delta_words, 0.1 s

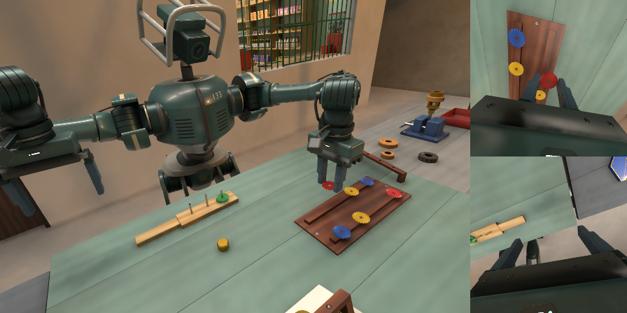R -356 250 357, 0 100 -1, -91 0 -42, 110. L 196 336 457, 1 100 0, -52 1 85, 35. Base. Camera 415, -4 47 88, 100 10 0

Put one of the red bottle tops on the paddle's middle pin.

R right 0 L left 57 up 17 away 5 tipaway 0 close 6 B500500500
